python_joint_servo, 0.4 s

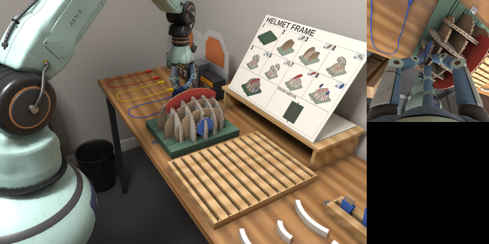R joints -30 40 82 -4 55 123, 480 283 128, -5 -3 -100, 0 -100 3, 21, tips 0 -18 146, 16 9 146, -16 9 147. Torso joints 291. Base. Camera 34 -594 587, 39 75 -53, 88 -47 -1
arm.servo_j([-0.524, 0.701, 1.439, -0.075, 0.960, 2.139])
arm.gripper.move(0.021)
arm.move_thumb(0.000, -0.018, 0.146)
arm.move_index(0.016, 0.009, 0.146)
arm.move_middle(-0.016, 0.009, 0.147)
torso.move(0.291)
base.move(0.000, 0.000, 0.000)

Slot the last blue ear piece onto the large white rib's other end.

arm.servo_j([-0.538, 0.664, 1.476, -0.065, 0.903, 2.138])
arm.move_index(0.016, 0.009, 0.147)
